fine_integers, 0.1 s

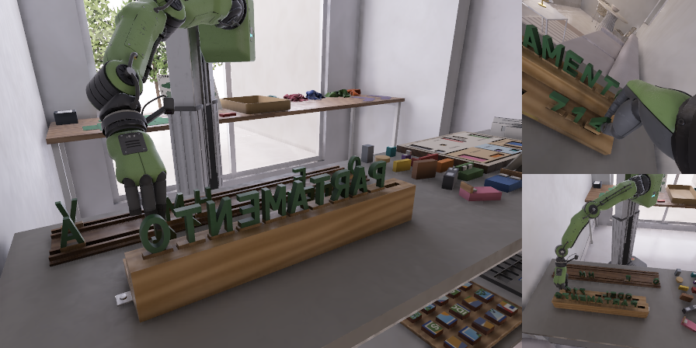R 138 -819 97, 3 1 -100, 62 -78 1, 3, tips 15 33 124, 16 57 125, 6 43 72, -10 40 64. Base. Camera 385 -1235 321, -18 93 -32, 98 18 -3
13835,-81906,9671,29625,10370,448,258,1480,3265,12406,1591,5696,12550,586,4349,7167,-997,4019,6357,0,0,0

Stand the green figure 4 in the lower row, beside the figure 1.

13838,-81929,8471,29629,10372,449,0,1489,3529,12444,1615,5569,12543,580,4326,7189,-999,4020,6348,-2,0,0
